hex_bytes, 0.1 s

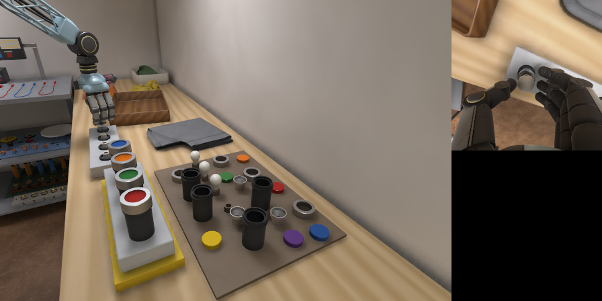R -516 367 992, 0 100 0, 73 0 -69, 40, tips 0 -33 176, 30 31 178, 0 31 178, -30 31 178. Camera 1279, 1 46 89, 100 -2 0

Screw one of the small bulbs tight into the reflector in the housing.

8027FF7FC8007FF5BEBCD800800800800800800800800800800800800
